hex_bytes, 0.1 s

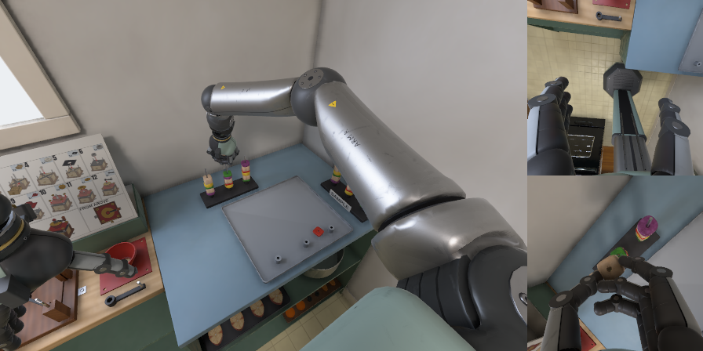R -149 521 669, -10 93 35, 97 17 -17, 0, tips 0 -27 146, 23 14 147, 0 -15 123, -23 -20 110. L -289 365 129, 0 100 0, 85 0 53, 126, tips 0 76 145, 23 -74 147, 0 -74 147, -23 -74 147. Base. Head -32 42. Camera 730, 0 67 74, 100 0 0

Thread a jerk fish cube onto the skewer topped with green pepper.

82D7FC814800800800FF6800800800800800800800800800800800800800800800800800800000800800800800800800800800800800800800800800800800800
